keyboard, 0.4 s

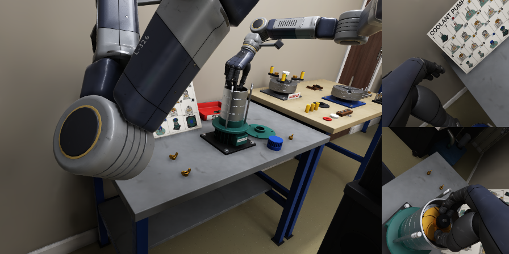R 199 254 908, -1 100 0, -71 0 -70, 29, tips 15 24 124, 24 69 125, 7 69 125, -10 40 66, -21 39 59. L -162 155 590, 0 100 0, 41 0 -91, 96, tips 15 12 123, 21 -106 124, 4 -106 125, -13 -107 122, -28 -104 102. Base. Camera 491, 4 43 90, 100 -8 0

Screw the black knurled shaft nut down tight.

R> a2 r1 s1 q33 x1 L> a1
